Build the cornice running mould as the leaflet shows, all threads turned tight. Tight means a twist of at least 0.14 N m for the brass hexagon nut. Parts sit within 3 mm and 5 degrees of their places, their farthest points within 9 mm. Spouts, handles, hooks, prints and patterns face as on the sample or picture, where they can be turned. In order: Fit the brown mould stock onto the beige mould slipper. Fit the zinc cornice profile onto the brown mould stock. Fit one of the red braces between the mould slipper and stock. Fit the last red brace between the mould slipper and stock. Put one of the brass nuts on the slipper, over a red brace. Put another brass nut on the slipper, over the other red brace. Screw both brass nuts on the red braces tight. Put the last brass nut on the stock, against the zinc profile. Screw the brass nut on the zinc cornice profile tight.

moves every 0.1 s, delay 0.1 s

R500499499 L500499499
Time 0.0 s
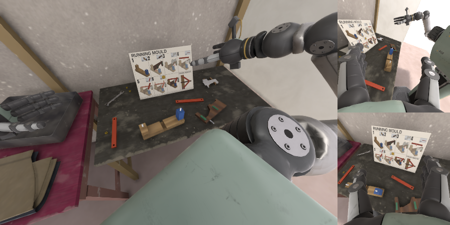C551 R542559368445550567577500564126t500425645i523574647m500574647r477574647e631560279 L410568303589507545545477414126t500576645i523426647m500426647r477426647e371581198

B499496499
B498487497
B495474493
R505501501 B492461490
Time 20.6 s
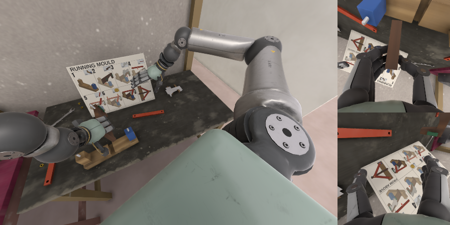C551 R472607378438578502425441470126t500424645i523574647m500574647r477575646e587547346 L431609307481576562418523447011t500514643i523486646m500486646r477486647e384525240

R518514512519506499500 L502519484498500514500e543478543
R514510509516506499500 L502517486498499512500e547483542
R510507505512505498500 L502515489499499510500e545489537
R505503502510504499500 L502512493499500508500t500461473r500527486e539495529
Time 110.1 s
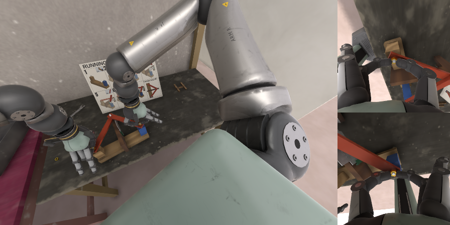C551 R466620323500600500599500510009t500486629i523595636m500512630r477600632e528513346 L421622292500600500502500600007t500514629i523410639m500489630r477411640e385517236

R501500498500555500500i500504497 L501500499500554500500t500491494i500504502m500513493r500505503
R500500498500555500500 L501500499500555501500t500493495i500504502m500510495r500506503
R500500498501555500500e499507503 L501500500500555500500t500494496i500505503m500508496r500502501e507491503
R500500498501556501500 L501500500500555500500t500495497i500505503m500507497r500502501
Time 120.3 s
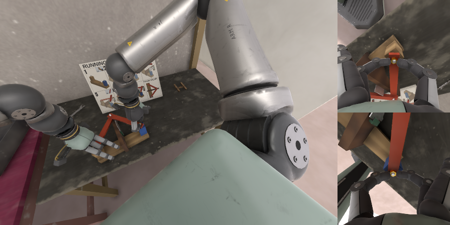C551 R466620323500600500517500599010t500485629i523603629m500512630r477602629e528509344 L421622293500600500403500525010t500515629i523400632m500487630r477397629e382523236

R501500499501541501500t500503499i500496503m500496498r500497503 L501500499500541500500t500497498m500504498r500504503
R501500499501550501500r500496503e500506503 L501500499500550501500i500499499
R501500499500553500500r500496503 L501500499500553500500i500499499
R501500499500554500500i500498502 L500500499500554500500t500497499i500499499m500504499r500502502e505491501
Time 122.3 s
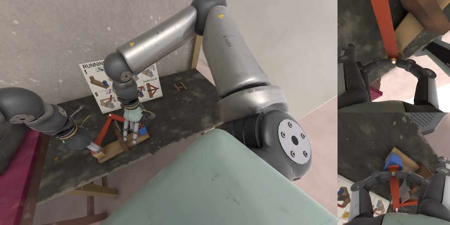C551 R466620323500600500469501405008t500486628i523594637m500511630r477593636e529520350 L421622293500600500592500461007t500513629i523413641m500488630r477415642e393505237

Ri500496502m500491496r500497502
Rt500506497i500496503m500490495r500497502 Li500502501r500497498
Rt500507497i500496503r500497502 Li500503501
Rt500507496i500496502m500489494r500496502
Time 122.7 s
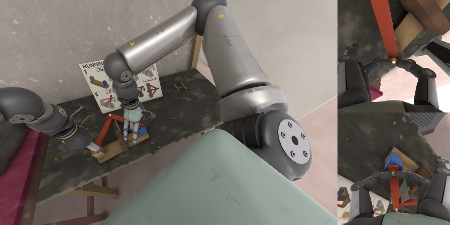C551 R466620323500600500469500405007t500486628i523589639m500511630r477589639e529520350 L421622293500600500592500460007t500513629i523419644m500488630r477414642e393505237

hold
Rt500508496i500496502m500487493r500496503
hold
Rt500509495i500497502m500486492r500497502
R500500500500499500500t500506497i500498501m500490495r500498501 L501500499500499500500t500496498i500501500m500507496r500498499
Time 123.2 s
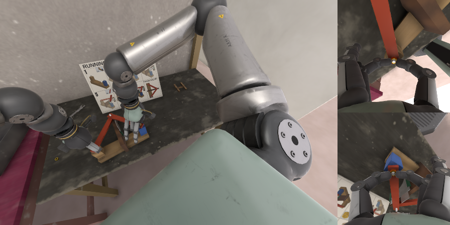C551 R466620323500600500469500405007t500486628i523584642m500511630r477585642e529520350 L421622293500600500592500460007t500513629i523422645m500488630r477414642e393505237

R500501499500496500500t500501499i500501500m500498499r500501499 L501500500500496500500t500499499i500501500m500502499r500499500
R501501499500493500500t500499500i500502499m500501500 L501501500500492500500t500501500i500499500m500499500
R501500499500488500500 L500501500500488500500i500499500
R501500500500480500500t500498500m500502500 L500501499500480500500t500502500m500499500
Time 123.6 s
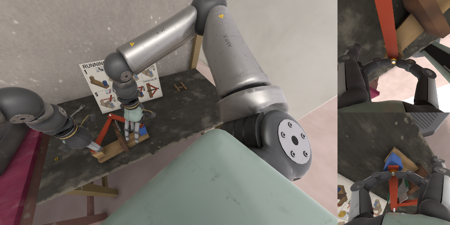C551 R466620323500600500479500402008t500486628i523585642m500511630r477585641e529520349 L421622293501600500596499470009t500514628i523421645m500488630r477415642e392506237

R501500499500464500500m500502500 L500500498500467500500t500502500m500498500
R501500499500450500500t500496500m500504500e499493497 L500500498500456500500t500504500i500499499m500496500r500498499
R501500499500444500500t500497500 L500500498500451500500t500504500m500496500
R501499499500444500500 L501499499500450500500m500497500e495509501
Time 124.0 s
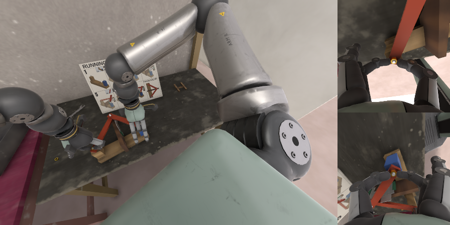C551 R467620322500600500543500410015t500483628i523585641m500515630r477586641e529518348 L421623293500600500596500529015t500517628i523421644m500485630r477414642e389510236

R501499500500444499500i500508495r500508495 L501499499500450500500t500501500i500489495m500499500r500492495
R501499500500443499500i500512492r500511493e497492496 L501499499500450500500i500487493
R501499499500443500500t500500501i500513491r500513491 L500500499500450500500i500484490r500488491
R500499499500443500500i500510492r500509493e499492496 L500500499500450500500t500500501i500489492r500491493
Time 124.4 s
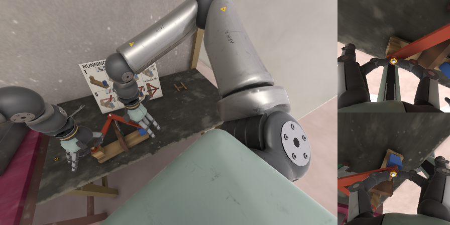C551 R467620323500600500593500462016t500482628i523593636m500516630r477593636e528515347 L421622293500600500559500581017t500518628i523411639m500483630r477409639e388513236

R500500499500444500500i500507495m500501501r500507495 L501500499500451499500i500490492r500494495e496508500
R500499500500444500500 L501499499500456499500i500493494r500495496
R501499500500443499500r500503498e497492496 L501499499500474500500r500495496
R501499500500443499500i500501499
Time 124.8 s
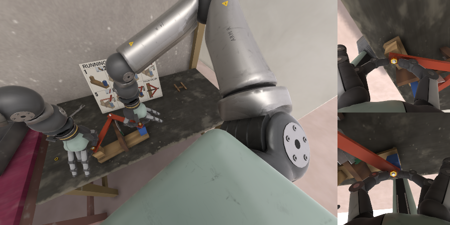C551 R467620323500600500585500553017t500482629i523602630m500517631r477602630e528511345 L421622292500600500495500600017t500518629i523399630m500483630r477400631e385516236

R500499499500444500500
R500500499499444500500e497492494 Lr500499499
R500500499500444500500
R500499499500444500500
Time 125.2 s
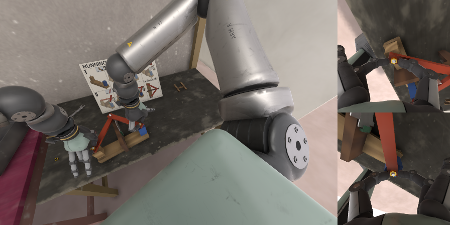C551 R466620323500600500517500599017t500482629i523603629m500517631r477603629e527507342 L421622293500600500494500600017t500518629i523398629m500483630r477399630e385516236

R501499499500444499500 Lr500498498
R500499500500451500500e496492494
R500499499500472500500
R501499499500490500500
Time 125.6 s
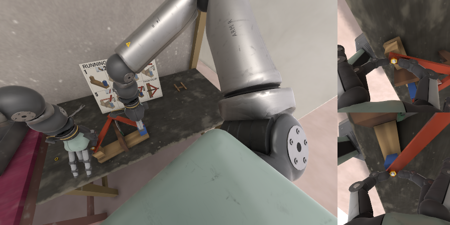C551 R466620323500600500455500589017t500482629i523603629m500517631r477603629e526505341 L421622293500600500494500600017t500518629i523398629m500483630r477399631e385516236

hold
hold
R501500499500499500500t500503500m500497500 L501500499500503500500t500498500m500502501r500498498
R500501499500497500500t500505500m500495500 L500501498500505500500t500495500m500504501
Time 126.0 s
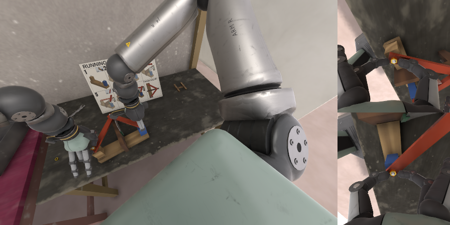C551 R466620323500600500451500587017t500482629i523603629m500516631r477603629e526504340 L421623293500600500496500600017t500518629i523398629m500484630r477399631e385516236

Rm500495500 L500501498500504500500m500505501
R500500499500503500500t500499500m500495500 L500500499500505500500t500496500m500505500r500498498
R501500499500522500500t500499499m500499499 L500500499500520500500t500501500m500505500
R501500499500543500500t500510493i500497503m500483489r500498501 L500500499500538500500t500500499m500501499
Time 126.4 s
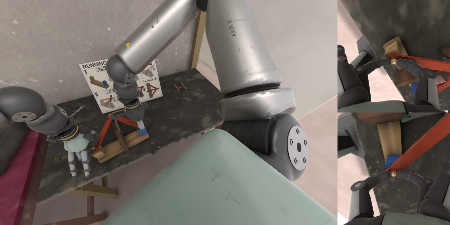C551 R466620323500600500454500589011t500484629i523603629m500512631r477603629e526504340 L421623292500600500505500600010t500515630i523398629m500488631r477400631e385516236

R501500499500553500500t500520485i500494505m500471475r500496504 L501500499500543500500t500490493i500503502m500517489r500499499
R501500499501554501500t500526479m500464463r500494505e501508505 L501500499500540501500t500479485i500505504m500529475r500502502e506492502
R501500499501554501500i500494505r500494505 L501500499500538501500t500474478i500506505m500536463r500505504
R501500499500555500500t500526479i500494505m500463463r500494505 L501499499500538500500t500475480i500506505r500507505
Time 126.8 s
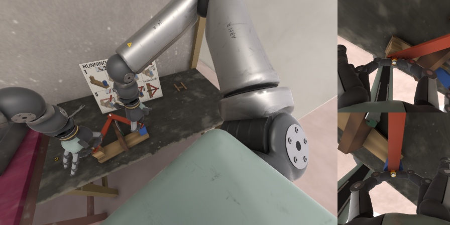C551 R466620323500600500539500592009t500486628i523597634m500512630r477597634e527509343 L421623292499600500566501575007t500514628i523402632m500489630r477402633e388513237

R501500498500555500500i500493505r500494505 L500499499500537500500t500474479i500506505m500537463r500507505
R501500498500554500500i500493505m500463462r500493505e500507504 L500499500501535500500i500507505m500537462r500507505
R502500498500554500500m500462461 L500500499500522500500i500507504r500507504
R502501498500554500500i500494503 Lt500475478i500507504m500537461r500507504
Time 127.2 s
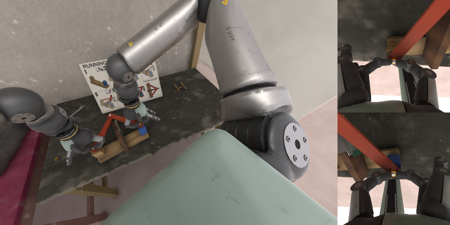C551 R467620323500600500589500545008t500486629i523590639m500512631r477591639e528511345 L421623293500600500592500538007t500513629i523408637m500489631r477409639e389511236

R501501498500555500500r500497502 L501500498500501500500i500507504r500505503
R501501498501554500500e499507504 Li500507504r500506503
R501501498501554500500i500494503r500497502
R501501498500553500500i500494503r500499501 Li500506503
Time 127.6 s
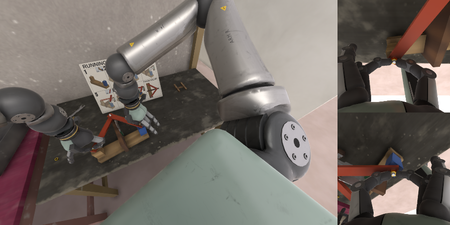C551 R467620323500600500594500466008t500486629i523585642m500512631r477588641e529515347 L421623292500600500593500536007t500513629i523416642m500489631r477417643e389511236

R501501498500548500500e499507503 Li500505503r500504502
R501501499500542500500i500496502r500501499
R501501499500538500500
R500501499500537500500
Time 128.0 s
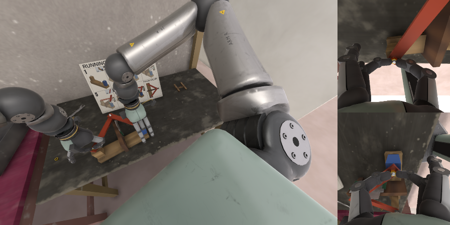C551 R467620322500600500545500411008t500486629i523579645m500512631r477585642e529518349 L421623293500600500593500536007t500513629i523422645m500489631r477421645e389511236

R500501499500537500500e499504502
R501501499500535501500
R501501498500523500500 L501500499
hold
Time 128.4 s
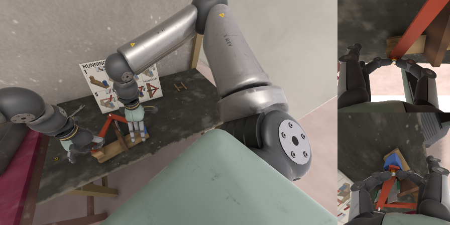C551 R466620322500600500501500400008t500486629i523578645m500512631r477583644e529520349 L421623292500600500593500536007t500513629i523422645m500489631r477422645e389511236

hold
hold
R501501499500508500500 L501500499500511500500
R501501499500517500500 L501500499500522500500e505495503
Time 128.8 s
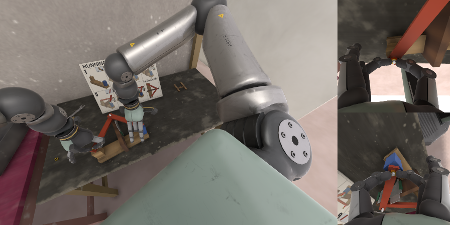C551 R466620322500600500495500400008t500486629i523578645m500512631r477583644e529520349 L421623292500600500595500530007t500513629i523422645m500489631r477422645e389510237

R501501499500520500500 L501500499500527500500
R500501499501519501500 L501500500500528500500
R499500499501512501500 L501500500500527500500
R500500499500505500500 L501500500501526500500
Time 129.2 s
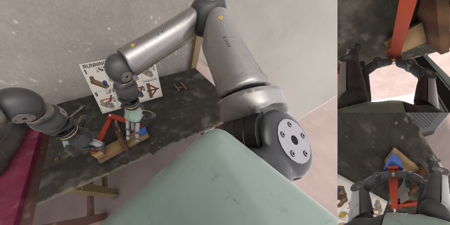C551 R466620323500600501470501405007t500486629i523578645m500511631r477583644e529521350 L420623293500600499600500490007t500513629i523422645m500489631r477422645e391508237

L501500499501516500500
R500501499
R500501499500499500500
L501500500500500500500
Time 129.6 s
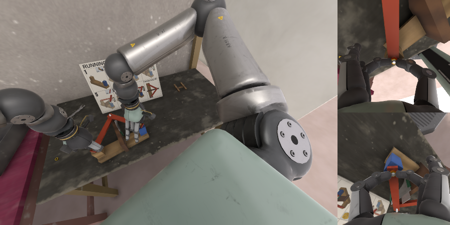C551 R466620323500600500469500405007t500486629i523578645m500511631r477583644e529521350 L420623293500600500597500476007t500513629i523422645m500489631r477422645e392507237

hold
L501500500500501500500
L501500500500509500500
L501500500500515500500
L501500500500511500500
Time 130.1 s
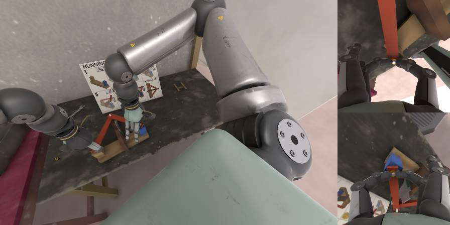C551 R466620323500600500469500405007t500486629i523578645m500511631r477583644e529521350 L420623293500600500594500465007t500513629i523422645m500489631r477422645e392507237

hold
L501500500500501500500
hold
R501499499500500500500 L500499499
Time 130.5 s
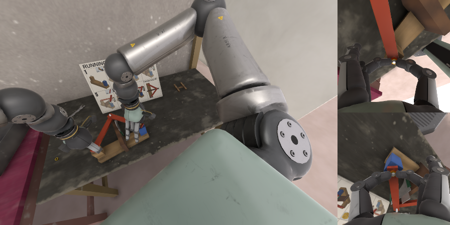C551 R466620323500600500469500405007t500486629i523578645m500511631r477583644e529521350 L420623293500600499592500461007t500513629i523422645m500489631r477422645e392507238

hold
hold
hold
R500500499500496500500t500523482m500466467 L501500499500497500500t500478482m500534467
R500501499500493500500t500510494m500482489r500502499 L501500499500494500500t500490494m500518489
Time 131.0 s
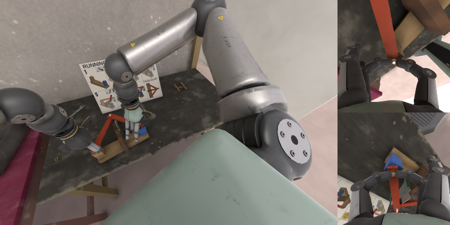C551 R467620322500600500468500405007t500486629i523578645m500511631r477583644e529521350 L420623293500600500592499461007t500513629i523422645m500489631r477422645e392506237

R500501498500492500500t500499500m500499500r500501500 L501500499501493500500t500501500m500501500
R501500498500492500500m500501500 L501500499501493500500m500500501
R501500498500493500500t500499500 L501500499500493500500t500501500m500499500
R501500499500493500500t500499500m500502500 L501499499500493500500t500501500m500499500
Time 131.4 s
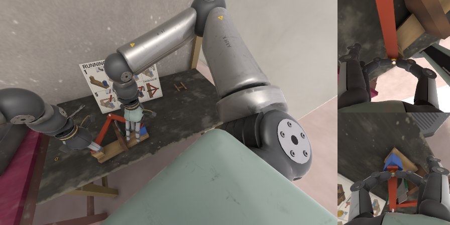C551 R466620323500600500480500402009t500485629i523578645m500511631r477583644e529521350 L420623293500600500596500471009t500514629i523422645m500488632r477422645e392507237

R500499499500491500500t500498500i500506497m500503500r500504497 L501499499500491500500t500503500m500498499
R500499498500486500500t500495500i500510495m500506500r500508495 L501499499500486500500t500506500i500494497m500495499r500494497
R500499498500471500500i500515491m500505500r500511493 L500499498500471500500t500505500i500486492m500495499r500486492
R501499499500456500500i500515491m500503500r500511492e499493497 L500499498500456500500t500502500i500483490r500481488
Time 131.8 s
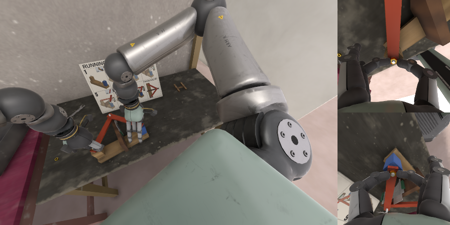C551 R466620322500600500493500400014t500483629i523582643m500514631r477586642e529521350 L421623293500600500599500485013t500516629i523421645m500486631r477421645e391508237

R501499500500448500500t500499500i500513491r500510492 L501499499500448500500i500484489m500499500r500484489
R501499500500447500500t500501500i500510492m500499499 L501500499500447500500i500488491m500501500r500488491e494509500
R501500499500447500500t500502500i500506495r500508494 L501500499500447500500i500492493
R501500499500451500500r500507494e497493496 L500499499500447500500i500495496r500496496
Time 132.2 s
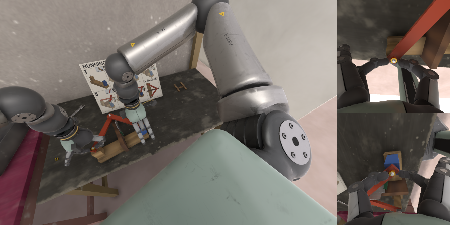C551 R467620322500600500560500420019t500480629i523598633m500517631r477596635e529518349 L421623292500600500585500553019t500519629i523403634m500482631r477402633e388512236

R501499499500469500500r500504497 L501499499500447499500i500497497r500498498
Rr500503497 L501500499501447500500
L501500499500447500500e496509501
Ri500501499r500502498 L501499499500447500500
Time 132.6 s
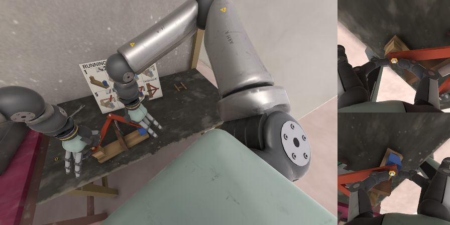C551 R467620322500600500590500457017t500481629i523602630m500516630r477601630e529516348 L421623292500600500521500598018t500519629i523398630m500483631r477398630e385517236

L501499499500446500500i500499500r500499500
Rr500504496 L501500499500447500500e496509501
L501500499500447499500
Rr500503497 L501499499500447500500
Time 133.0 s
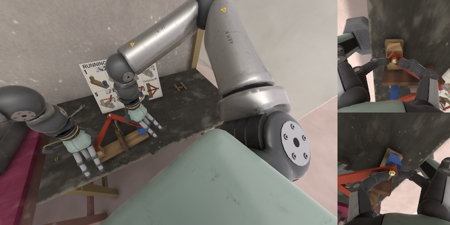C551 R467620322500600500590500456017t500481629i523602630m500516630r477601631e529516348 L421623292500600500438500578018t500519629i523397628m500483631r477397629e383521236

Rr500502498 L501499500500447500500e497508501
L501500500500451500500
L501499499500469500500
L500499499500488500500
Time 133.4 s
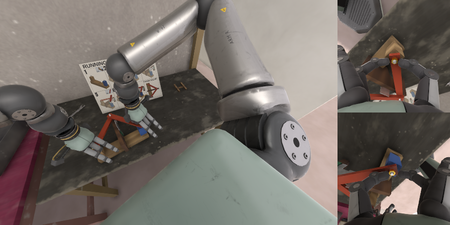C551 R467620322500600500590500456017t500482629i523601630m500516630r477600632e529516347 L421623293500600500402500522018t500519629i523397629m500483631r477397629e382524236

hold
hold
R500500501500513500500t500502500m500498500 L501501499500504500500t500498500m500502500
R499501502500525500500t500505500m500495500 L501501499500506500500t500495500m500505500
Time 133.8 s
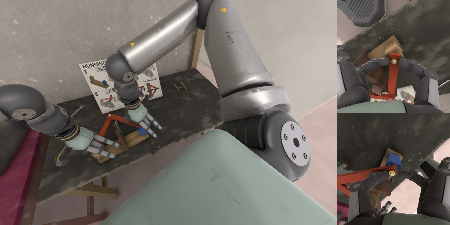C551 R467620322500600500590500456017t500482629i523601630m500516630r477600632e529516348 L421623293500600500401500512018t500519629i523397629m500483631r477397629e382524236

R499501501500519500500 L501501500500504500500m500505500
R500500500500509500500t500504500m500495500 L500500500500503500500t500496500m500505500
R500499499500510500500t500499500m500499500 L500500499500510500500t500496498i500501501m500509495r500501501
R500500499500518500500t500509494i500499500m500483490r500501499 L501500499500518500500t500486490i500503503m500525481r500504503
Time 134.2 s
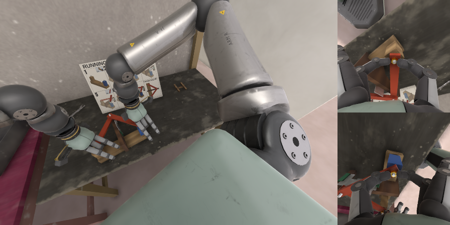C551 R466620323500600500575500434010t500485629i523601630m500513631r477600632e529518348 L421623293500600500402500520012t500515629i523397629m500486632r477397629e382524236

R500500499501522500500t500518486i500497503m500470475r500498501 L500500498500523500500t500478482i500506505m500535465r500506505
R500499499501521500500t500525479i500494505m500465463r500495504 L500500498500522500500t500475480i500508506m500538460r500506505e502495500
R500499499500514500500t500524480i500494505m500465464r500494504 L500500498500514500500t500474479i500507505m500539459r500506505
Rt500525480i500493505m500463463r500496503 Li500506505r500506505
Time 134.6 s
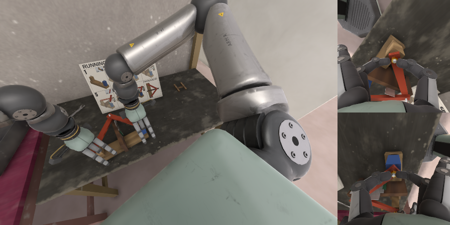C551 R466621323500600500552500415007t500487628i523597634m500512630r477594636e529519349 L421623293500600500412500548012t500515629i523404635m500485632r477403634e383522236

Ri500494504m500463462r500497502 Li500507504m500540458r500507505
Rt500525479i500496503 Li500507504r500507505
R500499499i500495503m500462461 L500499499500500500500i500504503r500504503
Lr500504503
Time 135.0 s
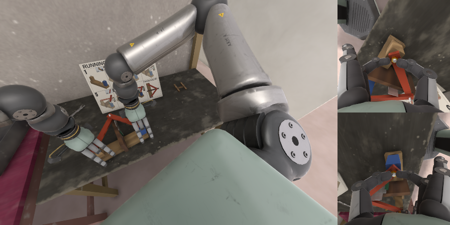C551 R466620323500600500551500414007t500487628i523590639m500512631r477588641e529519349 L421623293501600500413500549012t500515629i523412640m500485632r477409639e383522236

Lm500539457r500502501
Ri500497502m500462460r500502499 Lr500501500
Ri500496502 Lr500499499
hold
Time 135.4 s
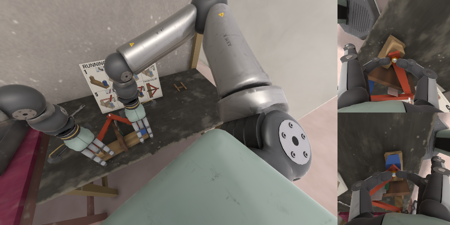C551 R466620323500600500551500414007t500488629i523586641m500512631r477587642e529519349 L421623293501600500413501549012t500515629i523411640m500485632r477415642e383522236

Ri500499501
Ri500498501
hold
Ri500502499
